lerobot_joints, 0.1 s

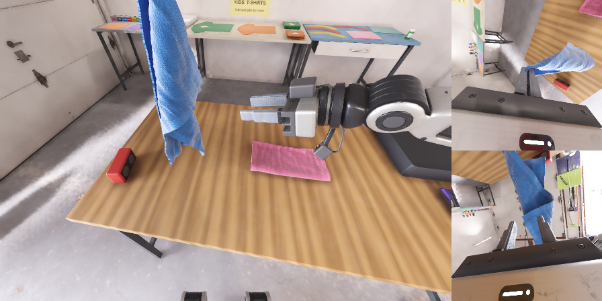R joints 82 66 -84 133 76 -19 11, 411 -53 323, 43 85 -31, -89 45 0, 43. L joints 134 33 -85 97 90 -94 -27, 469 121 555, 71 0 -71, -71 1 -71, 3. Torso joints 448. Base. Head 0 48. Camera 119 0 519, 67 0 -74, 0 -100 0
{"right_j1.pos": 82.1, "right_j2.pos": 65.9, "right_j3.pos": -84.3, "right_j4.pos": 132.7, "right_j5.pos": 76.4, "right_j6.pos": -19.4, "right_j7.pos": 10.7, "right_grip.pos": 39, "left_j1.pos": 134.2, "left_j2.pos": 33.3, "left_j3.pos": -85.1, "left_j4.pos": 97.0, "left_j5.pos": 89.8, "left_j6.pos": -94.4, "left_j7.pos": -26.8, "left_grip.pos": 2, "t1.pos": 447.7, "forward.pos": 0.0, "left.pos": 0.0, "turn_left.pos": 0.0, "pan.pos": 0.1, "tilt.pos": 48.1}

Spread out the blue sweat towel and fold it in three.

{"right_j1.pos": 82.1, "right_j2.pos": 65.9, "right_j3.pos": -84.3, "right_j4.pos": 132.8, "right_j5.pos": 76.4, "right_j6.pos": -19.3, "right_j7.pos": 10.7, "right_grip.pos": 39, "left_j1.pos": 133.4, "left_j2.pos": 34.4, "left_j3.pos": -84.1, "left_j4.pos": 97.0, "left_j5.pos": 90.3, "left_j6.pos": -93.0, "left_j7.pos": -30.3, "left_grip.pos": 1, "t1.pos": 447.7, "forward.pos": 0.0, "left.pos": -0.1, "turn_left.pos": 0.0, "pan.pos": 0.1, "tilt.pos": 48.1}
